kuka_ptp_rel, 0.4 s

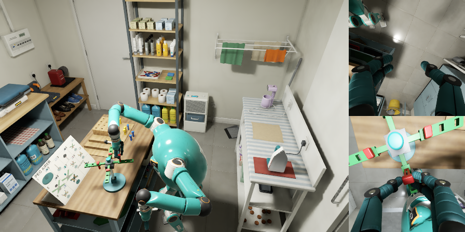R joints 139 49 -78 103 -58 96 19, 387 -26 1110, 1 -5 -100, -41 -91 5, 16, tips 0 -16 145, 12 18 146, -12 15 146. L joints 133 129 -92 123 -72 104 103, 295 465 1042, 1 1 -100, 16 99 1, 59, tips 0 39 145, 12 -37 146, -12 -37 146. Torso joints 423. Base. Camera 322 1119 2201, -23 -78 -58, -96 29 -2

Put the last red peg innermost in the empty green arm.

R: PTP_REL {A1 -0.27, A2 -0.16, A3 -0.11, A4 0.17, A5 -0.28, A6 -0.31, A7 0.14}
R: GRIP(0.9)
L: GRIP(59.7)
